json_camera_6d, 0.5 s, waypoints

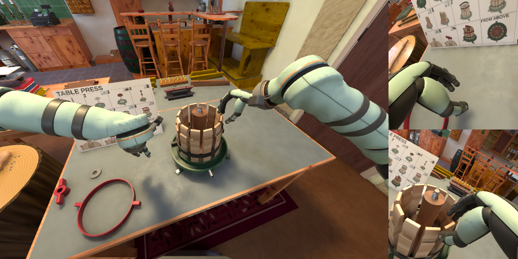R 95 -44 402, -37 64 67, -28 -77 57, 30, tips 12 17 104, 20 60 105, 5 60 105. L -185 88 469, 22 62 75, 92 12 -37, 30, tips 13 -18 104, 20 -60 106, 5 -60 105. Base. Head 0 32. Camera 517, -1 -70 -71
{"right": {"position": [0.095, -0.044, 0.402], "rotation": [-0.884, -0.025, -0.466, -0.281, -0.769, 0.574], "gripper": 0.030, "thumb": [0.012, 0.017, 0.104], "index": [0.020, 0.060, 0.105], "middle": [0.005, 0.060, 0.105]}, "left": {"position": [-0.185, 0.088, 0.469], "rotation": [0.318, -0.776, 0.544, 0.923, 0.121, -0.366], "gripper": 0.030, "thumb": [0.013, -0.018, 0.104], "index": [0.020, -0.060, 0.106], "middle": [0.005, -0.060, 0.105]}, "base": [0.000, 0.000, 0.000], "head": [-0.002, 0.560]}

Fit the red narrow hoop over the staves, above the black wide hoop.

{"right": {"position": [-0.017, 0.013, 0.363], "rotation": [-0.898, -0.074, -0.433, -0.219, -0.779, 0.587], "gripper": 0.031, "thumb": [0.013, 0.017, 0.104], "index": [0.020, 0.060, 0.105], "middle": [0.005, 0.061, 0.105]}, "left": {"position": [-0.252, 0.131, 0.457], "rotation": [-0.242, -0.689, 0.683, 0.947, -0.322, 0.010], "gripper": 0.030, "thumb": [0.013, -0.018, 0.104], "index": [0.020, -0.061, 0.106], "middle": [0.005, -0.060, 0.105]}, "base": [0.000, 0.000, 0.000], "head": [-0.005, 0.560]}
